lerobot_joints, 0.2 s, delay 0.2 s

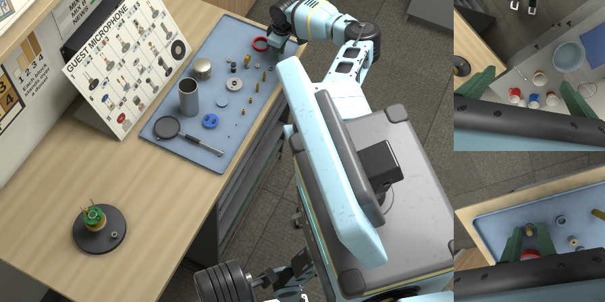R joints 112 137 -116 76 84 -71 -14, -79 -756 27, -1 1 -100, 69 72 0, 25. L joints 120 33 -68 107 -61 115 -96, 336 144 454, 0 0 -100, 0 100 0, 110. Torso joints 511. Base. Camera 388 359 1464, -12 -48 -87, -97 24 1
{"right_j1.pos": 112.2, "right_j2.pos": 137.3, "right_j3.pos": -116.5, "right_j4.pos": 76.5, "right_j5.pos": 84.3, "right_j6.pos": -71.3, "right_j7.pos": -13.7, "right_grip.pos": 23, "left_j1.pos": 120.1, "left_j2.pos": 33.3, "left_j3.pos": -67.7, "left_j4.pos": 106.8, "left_j5.pos": -60.9, "left_j6.pos": 115.1, "left_j7.pos": -96.3, "left_grip.pos": 100, "t1.pos": 510.6, "forward.pos": 0.0, "left.pos": 0.0, "turn_left.pos": 0.0}

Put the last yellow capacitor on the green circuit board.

{"right_j1.pos": 112.2, "right_j2.pos": 137.3, "right_j3.pos": -116.5, "right_j4.pos": 76.5, "right_j5.pos": 84.3, "right_j6.pos": -71.3, "right_j7.pos": -13.7, "right_grip.pos": 3, "left_j1.pos": 120.1, "left_j2.pos": 33.3, "left_j3.pos": -67.7, "left_j4.pos": 106.8, "left_j5.pos": -60.9, "left_j6.pos": 115.1, "left_j7.pos": -96.3, "left_grip.pos": 100, "t1.pos": 510.6, "forward.pos": 0.1, "left.pos": 0.0, "turn_left.pos": 0.0}
